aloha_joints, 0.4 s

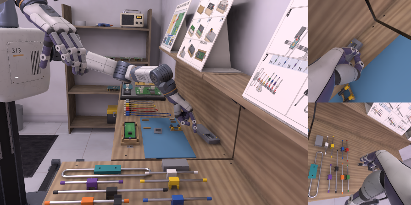R joints 99 55 -62 106 -104 98 -134, 542 -265 1115, 0 0 -100, 100 0 0, 96, tips 15 -12 123, 21 106 124, 4 106 125, -13 107 122, -28 104 102. L joints 69 27 -63 71 42 -78 55, 715 186 832, -7 -6 -100, -96 -27 9, 0, tips 33 -78 94, 29 -110 121, 5 -41 64, -10 -37 59, -22 -37 54. Torso joints 595. Base. Camera 961 -731 1210, -35 89 -28, 92 38 5
[1.207, 0.473, -1.108, 1.244, 0.734, -1.369, 0.966, 0.00, 0.033, -0.078, 0.094, 0.029, -0.110, 0.121, 0.005, -0.041, 0.064, -0.010, -0.037, 0.059, -0.022, -0.037, 0.054, 1.721, 0.965, -1.081, 1.851, -1.817, 1.713, -2.343, 1.00, 0.015, -0.012, 0.123, 0.021, 0.106, 0.124, 0.004, 0.106, 0.125, -0.013, 0.107, 0.122, -0.028, 0.104, 0.102, 0.595, 0.000, 0.000, 0.000]

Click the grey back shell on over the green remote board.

[1.281, 0.295, -1.117, 0.880, 0.599, -1.420, 1.162, 0.00, 0.033, -0.078, 0.095, 0.029, -0.110, 0.121, 0.005, -0.040, 0.064, -0.010, -0.037, 0.059, -0.022, -0.037, 0.055, 1.722, 0.965, -1.081, 1.851, -1.816, 1.713, -2.342, 1.00, 0.015, -0.012, 0.123, 0.021, 0.106, 0.124, 0.004, 0.106, 0.125, -0.013, 0.107, 0.122, -0.028, 0.104, 0.102, 0.595, 0.000, 0.000, 0.000]
